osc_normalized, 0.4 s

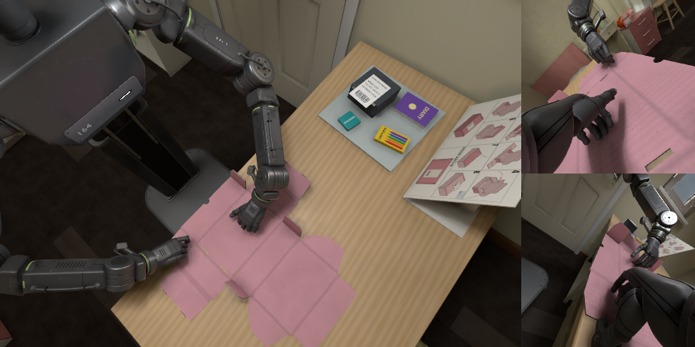R 352 -154 781, 2 9 -100, 21 97 9, 29, tips 13 10 91, 13 68 91, 5 37 62, -8 34 55, -18 33 50. L 454 62 785, 1 -5 -100, -1 100 -5, 0, tips 56 -75 72, 19 -48 96, 4 -45 97, -10 -45 97, -25 -44 85. Base. Camera 656 -3 1669, -30 21 -93, 73 67 -8

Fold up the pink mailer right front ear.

[0.000, 0.021, 0.042, 0.156, -0.031, 0.006, 0.29, 0.000, 0.000, 0.000, 0.000, 0.000, 0.000, 0.000, 0.000, 0.000, 0.000, 0.000, 0.000, 0.000, 0.000, 0.000, 0.000, 0.000, 0.000, 0.000, 0.000, 0.000, 1.00, 0.000, 0.000, 0.000, 0.000, 0.000, 0.000, 0.000, 0.000, 0.000, 0.000, 0.000, 0.000, 0.000, 0.000, 0.000, 0.000, 0.000, 0.000]
